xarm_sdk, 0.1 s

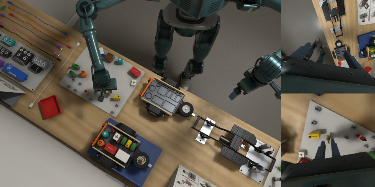R 473 -394 919, 0 1 -100, 23 -97 -1, 19. L 516 187 1269, 0 0 -100, 57 -82 0, 110. Base. Camera 880 -163 2172, -32 -4 -95, -13 99 0
right.set_servo_cartesian([472.6, -393.9, 918.8, -179.6, 0.1, 13.0])
right.set_gripper_position(145)
left.set_servo_cartesian([515.8, 186.9, 1268.9, -180.0, -0.3, 34.5])
left.set_gripper_position(850)
base.move(0.0, 0.0, 0.0)

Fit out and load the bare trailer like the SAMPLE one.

right.set_servo_cartesian([473.4, -394.5, 898.8, -179.6, 0.1, 13.1])
left.set_servo_cartesian([515.9, 186.8, 1268.8, -180.0, -0.3, 34.5])
